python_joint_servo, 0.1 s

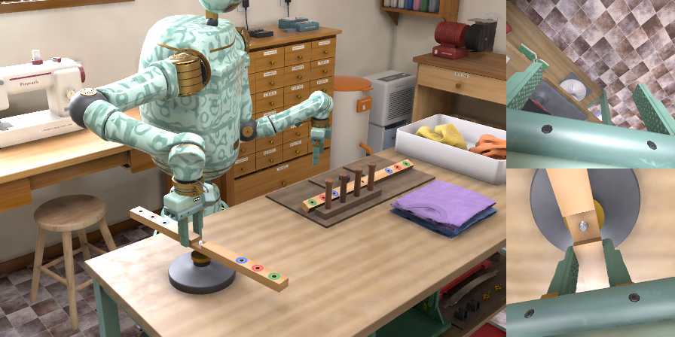R joints 104 118 -106 107 113 -96 -135, 229 -610 889, -1 0 -100, -44 -90 0, 30. L joints 13 -6 23 111 52 -147 34, 377 339 735, 0 0 -100, 0 100 0, 110. Torso joints 291. Base. Camera 665 -1674 1552, -24 89 -40, 97 26 0
right.servo_j([1.810, 2.061, -1.843, 1.866, 1.979, -1.669, -2.357])
right.gripper.move(0.030)
left.servo_j([0.228, -0.098, 0.404, 1.941, 0.914, -2.570, 0.593])
left.gripper.move(0.110)
torso.move(0.291)
base.move(0.000, 0.000, 0.000)

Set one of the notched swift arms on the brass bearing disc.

right.servo_j([1.813, 2.058, -1.861, 1.861, 1.964, -1.645, -2.367])
right.gripper.move(0.019)
